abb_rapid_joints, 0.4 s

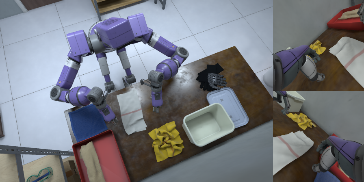R joints 97 45 -46 121 53 -92 43, 540 -138 97, 2 0 -100, 97 25 2, 48, tips 15 15 124, 24 79 125, 7 79 125, -10 40 66. L joints 103 48 -55 119 53 -88 50, 553 140 94, 4 -1 -100, -98 17 -4, 49, tips 14 -15 124, 24 -79 125, 6 -79 125, -10 -40 66. Torso joints 266. Base. Camera 817 -68 1200, -33 11 -94, 33 95 0
T_ROB_R: MoveAbsJ [96.7,45.2,-46.2,120.9,53.4,-92.4,43.1], vmax, fine, tool0;
T_ROB_R: g_MoveTo 48.4;
T_ROB_R: Set_thumb [14.8,15.4,124.2];
T_ROB_R: Set_index [23.9,78.7,125.1];
T_ROB_R: Set_middle [6.6,78.8,125.1];
T_ROB_R: Set_ring [-10.0,40.4,65.8];
T_ROB_L: MoveAbsJ [103.1,47.5,-55.3,119.3,52.7,-88.1,50.4], vmax, fine, tool0;
T_ROB_L: g_MoveTo 49.1;
T_ROB_L: Set_thumb [14.4,-14.9,124.2];
T_ROB_L: Set_index [23.5,-78.7,125.0];
T_ROB_L: Set_middle [6.4,-79.3,125.5];
T_ROB_L: Set_ring [-10.2,-39.9,66.4];
Set_torso [265.7];
Set_base [0.0,0.0,0.0];

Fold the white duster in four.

T_ROB_R: MoveAbsJ [96.5,45.0,-46.4,123.1,50.9,-95.2,48.5], vmax, fine, tool0;
T_ROB_R: g_MoveTo 49.9;
T_ROB_R: Set_thumb [14.8,14.4,124.2];
T_ROB_R: Set_index [23.8,78.5,125.1];
T_ROB_R: Set_middle [6.5,78.5,125.0];
T_ROB_R: Set_ring [-10.0,40.4,66.3];
T_ROB_L: MoveAbsJ [102.9,48.4,-54.9,121.1,53.5,-89.3,51.1], vmax, fine, tool0;
T_ROB_L: g_MoveTo 49.0;
T_ROB_L: Set_thumb [14.5,-14.7,124.2];
T_ROB_L: Set_index [23.5,-79.0,125.0];
T_ROB_L: Set_middle [6.4,-79.1,125.5];
T_ROB_L: Set_ring [-10.1,-40.0,65.7];
Set_base [-0.2,0.0,0.0];
